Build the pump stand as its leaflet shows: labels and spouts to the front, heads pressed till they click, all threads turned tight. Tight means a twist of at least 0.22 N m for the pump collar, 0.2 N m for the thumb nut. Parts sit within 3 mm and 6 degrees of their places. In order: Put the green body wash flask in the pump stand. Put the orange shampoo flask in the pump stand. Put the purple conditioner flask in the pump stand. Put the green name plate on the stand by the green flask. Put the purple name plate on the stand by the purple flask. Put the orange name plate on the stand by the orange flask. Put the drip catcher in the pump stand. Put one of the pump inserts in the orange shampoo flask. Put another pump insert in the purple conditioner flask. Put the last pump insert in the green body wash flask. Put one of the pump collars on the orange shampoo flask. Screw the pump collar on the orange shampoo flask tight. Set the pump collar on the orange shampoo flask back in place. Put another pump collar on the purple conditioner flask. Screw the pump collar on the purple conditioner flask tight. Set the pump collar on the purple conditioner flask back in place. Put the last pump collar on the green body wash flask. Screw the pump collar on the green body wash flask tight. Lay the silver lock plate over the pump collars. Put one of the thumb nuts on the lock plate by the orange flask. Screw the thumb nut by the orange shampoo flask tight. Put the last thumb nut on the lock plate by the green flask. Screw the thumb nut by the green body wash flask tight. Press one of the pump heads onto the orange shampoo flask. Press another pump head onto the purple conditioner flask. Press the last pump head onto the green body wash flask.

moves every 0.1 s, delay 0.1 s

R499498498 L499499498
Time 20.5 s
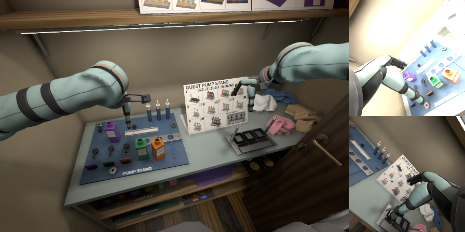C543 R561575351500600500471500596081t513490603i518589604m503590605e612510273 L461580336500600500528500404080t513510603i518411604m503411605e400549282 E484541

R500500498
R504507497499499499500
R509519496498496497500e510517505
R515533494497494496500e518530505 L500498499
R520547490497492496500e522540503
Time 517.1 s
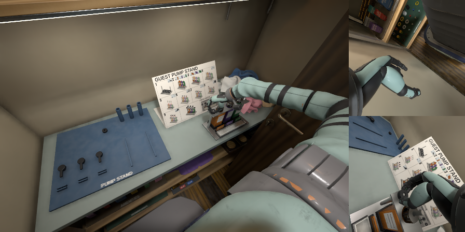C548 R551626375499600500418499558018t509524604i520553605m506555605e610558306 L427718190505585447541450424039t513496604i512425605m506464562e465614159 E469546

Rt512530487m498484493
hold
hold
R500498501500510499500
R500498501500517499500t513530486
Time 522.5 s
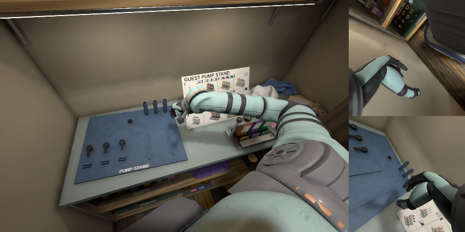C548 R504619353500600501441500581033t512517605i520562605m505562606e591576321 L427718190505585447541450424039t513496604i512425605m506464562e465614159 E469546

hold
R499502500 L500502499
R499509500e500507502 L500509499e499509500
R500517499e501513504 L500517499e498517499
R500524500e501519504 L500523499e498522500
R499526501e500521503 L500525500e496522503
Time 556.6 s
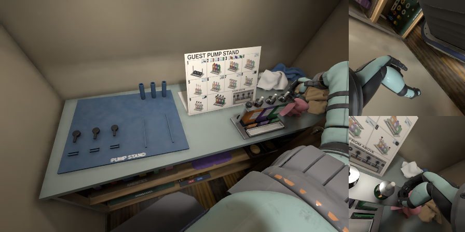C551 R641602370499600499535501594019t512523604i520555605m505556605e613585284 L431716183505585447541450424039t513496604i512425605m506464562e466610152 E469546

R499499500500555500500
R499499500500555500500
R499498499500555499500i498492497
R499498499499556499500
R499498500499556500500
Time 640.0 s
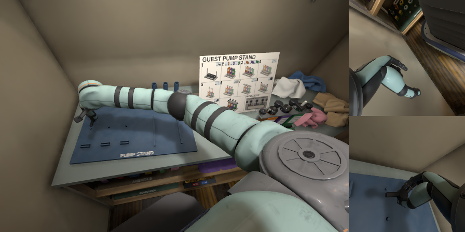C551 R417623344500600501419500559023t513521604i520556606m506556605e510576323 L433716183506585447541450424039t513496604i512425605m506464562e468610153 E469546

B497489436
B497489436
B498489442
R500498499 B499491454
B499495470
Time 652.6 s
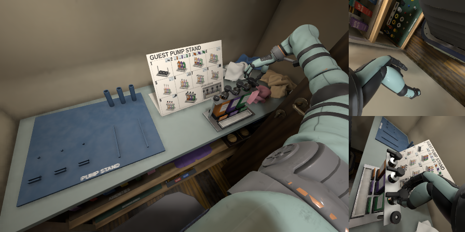C551 R593592383502600497402503521023t513520604i520556606m505556605e605557312 L431716183505585447541450424039t513496604i512425605m506464562e466610152 E469546

Rt503524492i498487496m500490496
Rt503526490i498485495m500489495
Rt503529489i498484494m500487495
Rt502522493i498488496m500490496
R499497499t501508499i499496499m500497499
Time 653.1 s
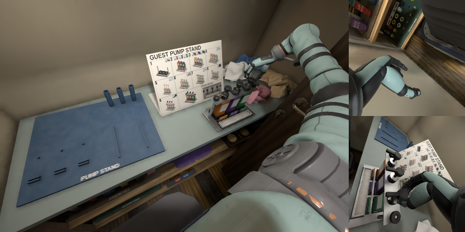C551 R593592383502600497402503522023t513521604i520556606m505556605e605557311 L431715183505585447541450424039t513496604i512425605m506464562e466610152 E469546

R499499498t500499500i500501500m500501500
Rt500499500i500501500m500502500
Rt500499500i500502500m500502500
Rt500498500i499502500m500502500
R500498500t500495500i499506500m500505500
R499492499t500493500i500509500m500508500
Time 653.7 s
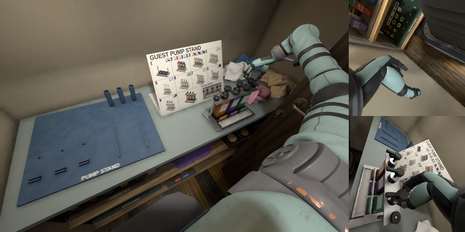C551 R593592383502600497402503521029t513518605i520559606m505559605e605557312 L431716183505585447541450424039t513496604i512425605m506464562e466610152 E469546

R498484498t500495500i500507500
R494475496
R489470493
R487470492
R488474493
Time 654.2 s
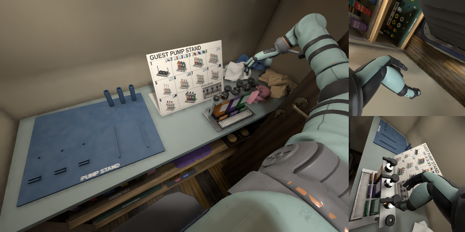C551 R590581382502600497402503522042t512512605i520567606m505567605e607550310 L431716183505585447541450424039t513496604i512425605m506464562e466610152 E469546

R491481495
R494487496
R496492498
R497495498
hold
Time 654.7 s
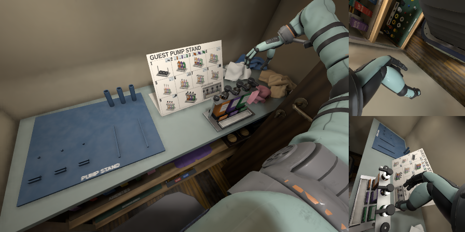C551 R586574380502600497402503522042t512512605i520567606m505567605e607547309 L432716183505585447541450424039t513496604i512425605m506464562e466610152 E469546

hold
hold
hold
hold
hold
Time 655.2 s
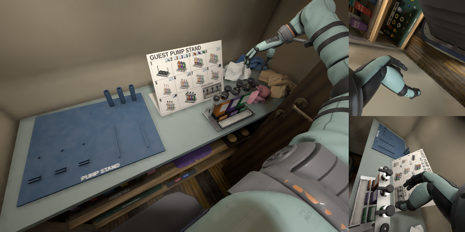C551 R586574380502600497402503521042t512512605i520567606m505567605e607547309 L432716183505585447541450424039t513496604i512425605m506464562e466610152 E469546

hold
hold
hold
hold
hold
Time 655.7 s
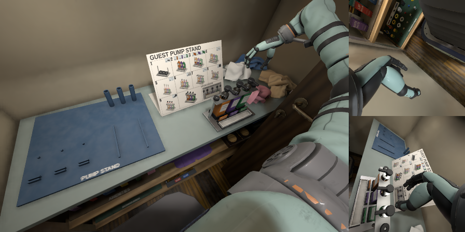C551 R586574380502600497402503521042t512512605i520567606m505567605e607547309 L431716183505585447541450424039t513496604i512425605m506464562e466610152 E469546

done
